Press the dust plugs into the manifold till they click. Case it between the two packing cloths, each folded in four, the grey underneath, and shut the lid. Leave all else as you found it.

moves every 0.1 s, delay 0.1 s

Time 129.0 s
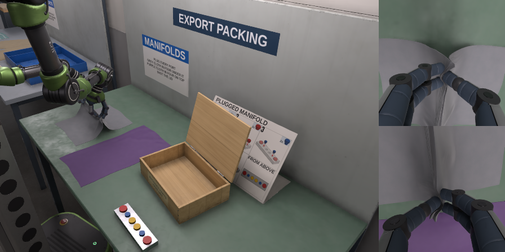C533 R391693576507599513578486561000t500490645i512505647m488506647e384622495 L354693616502600502577498564000t500509644i512495646m488496646e287624537

R524443519520507491500 L525441522502504498500
R524443519520507492500 L524441522503504497500m500517491
R523444518520507492500 L523443521503505497500
R521449517519506493500m500481490 L521448519502504498500
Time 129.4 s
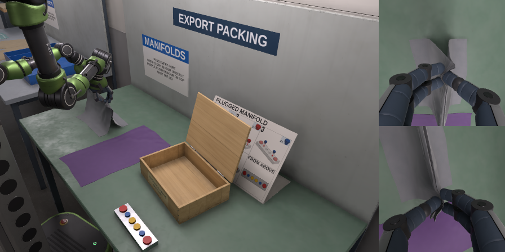C533 R399674583519592534580466550000t500490645i512505647m488506647e384623489 L363674624504600504580494560000t500509644i512495646m488496646e292624544

R518454515517505494500 L519453517502504498500
R516462513514504495500 L516460515
R512471509511503496500 L512470511501502499500
R503490502505501498500 L504490503
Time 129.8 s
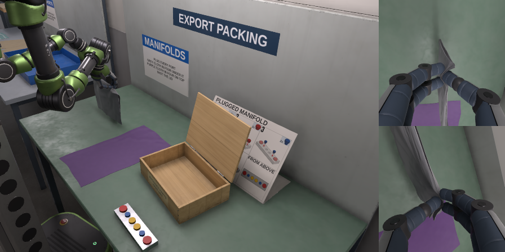C533 R406658589528582550580451536000t500490645i512505647m488506647e383624486 L370658630507600506582491556000t500509644i512495646m488497646e298623551

R494510494498500500500 L494510494501501500500
R485529486492499501500 L485529486
R480539481488498502500 L478540481500499499500
R476544478487498504500 L475545477500497499500
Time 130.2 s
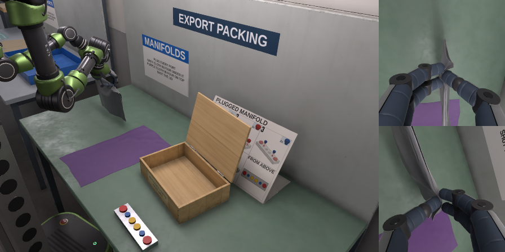C533 R406659588529582550579450535000t500490645i512505647m488506647e383624485 L369659630507600507583490555000t500509644i512495646m488497646e297623550

R474545477487498506500 L473546476500496499500
R473546475487498507500 L472546474500495500500
R472545475487498507500 L471545474500494500500
R472545474488498508500 L471545473500494500500
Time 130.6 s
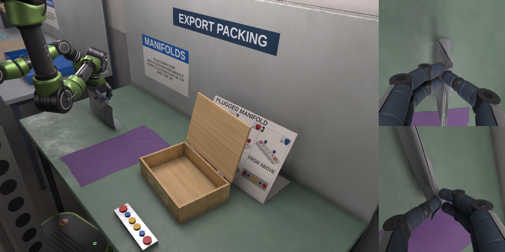C533 R397674581523589538581461544000t500490645i512505647m488506647e382624483 L361674622508599507581490558000t500509644i512495646m488496646e289624540

R472544474488498508500 L470544473500494500500
R471543472488497507500 L469543472499495500500
R469541471488496507500 L468541471499496501500
R467538470488495506500 L466539470498497502500
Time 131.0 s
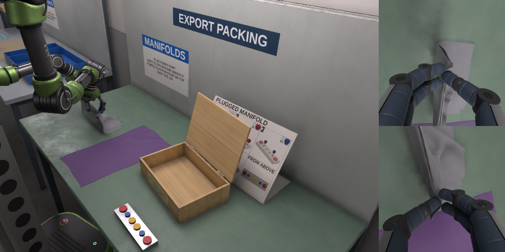C533 R388689573514596526583474550000t500490645i512505647m488506647e382624482 L351689614507600507577490563000t500509644i512495646m488496646e282623530

R466536469489495506500 L465537468498498502500
R465534468489494505500 L464534468497498503500
R465533467489493505500 L464532467497499503500
R466530468490493504500 L466530469497500504500
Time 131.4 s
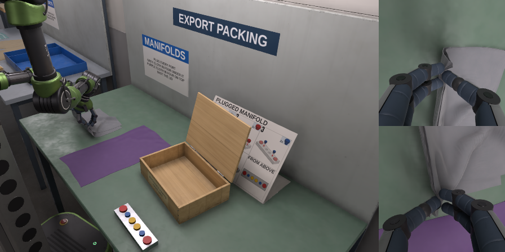C533 R376702563507599514581486557000t500490645i512505647m488506647e382624482 L340702604505600504575493566000t500509644i512495646m488496646e277621522

R469527471491494504500 L468527471497500504500
R474522475493495503500 L473523476
R479518480494496503500 L479517481499500502500
R487511487496497502500 L486511488
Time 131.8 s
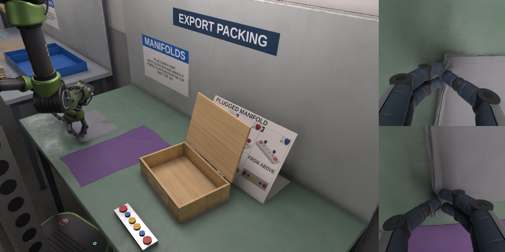C533 R364712552502600503577497564000t500490645i512505647m488506647e381624482 L328712593501600501575499566000t500509644i512495646m488496646e274619514

hold
hold
R500500498
hold
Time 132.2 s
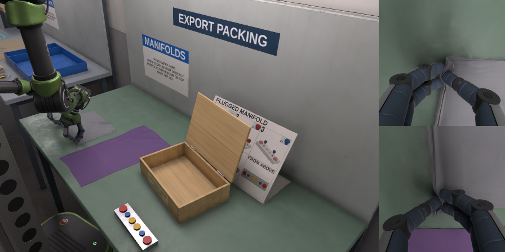C533 R362714550500600500575500566000t500490645i512505647m488506647e381624483 L325714591500600500575500566000t500509644i512495646m488496646e273619513

hold
R500499498t500521489i500484492m500484492 L500498500t500481490i500513493m500515493
R499499497t500510495i500495496m500495496 L499498499t500492496i500503497m500503497
R497499496t500496499i500508499m500508499 L497498498t500506500i500491500m500490500
R495499494t500491500i500513500m500512500 L495498496t500511501i500487501m500486501
R493499492t500489502i500513501m500513501 L493498494t500512502i500487501m500486501
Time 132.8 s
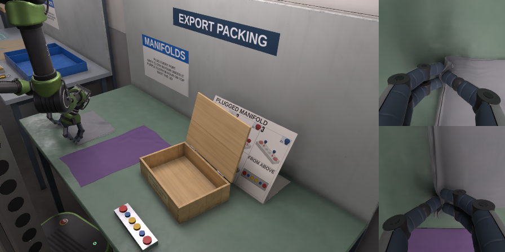C533 R361714549500600500575500566002t500489644i512508646m488509645e381624482 L324714590500600500575500566001t500510644i512491645m488492645e273618512

R490499491t500493501i500509501m500508501 L491499491t500508501i500492501m500491501
R488498490i500503500m500503500 L488498489t500502500i500497500m500497500
R487496489 L487496487
R488489489 L488490488t500499500
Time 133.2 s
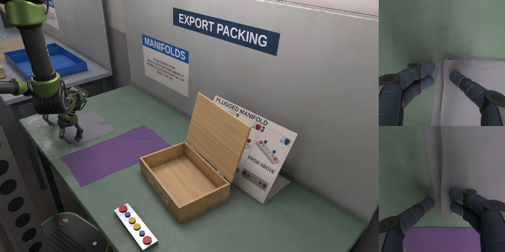C533 R358714547500600500575500566021t500481645i512518647m488518646e381624479 L321714588500600500575500566021t500520645i512482646m488481647e272617508

R490481490 L491481491
R492471492 L493471493
R494466494 L494465495
R496472496 L496472496
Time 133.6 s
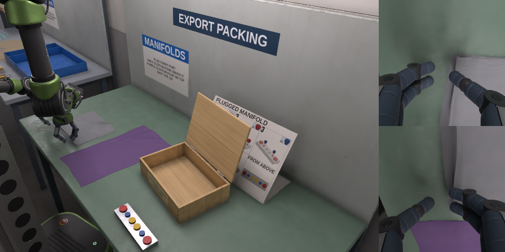C533 R355707544500600500575500566021t500480645i512518646m488518646e382624474 L318707585500600501575499566020t500519645i512482646m488482647e271614502

hold
hold
hold
hold
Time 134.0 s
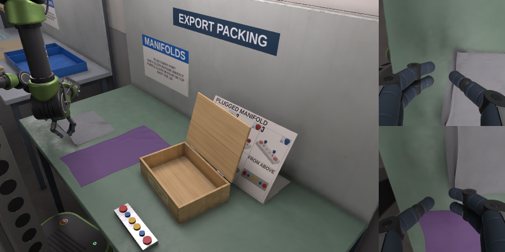C533 R354702543500600500575500566021t500480645i512518646m488518646e383624473 L317701584500600501575499566020t500519645i512482646m488482647e271613500

hold
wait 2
L501500499
hold
hold
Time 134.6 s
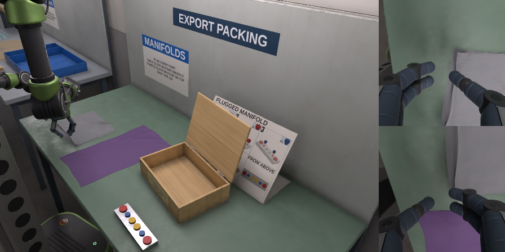C533 R354702543500600500575500566021t500480645i512518646m488518646e383624473 L317702584500600500575500566020t500519645i512482646m488482647e270613500

hold
R503498506500505500500t500495500i500505500m500505500 L503500498499505501500t500505500i500495500m500496500
R505497513500510500500t500487500i500513500m500513500 L506499496499510502500t500513500i500487500m500487500
R508496521500517500500t500485500i500515500m500515500 L510499494500517503500t500515500i500485500m500485500
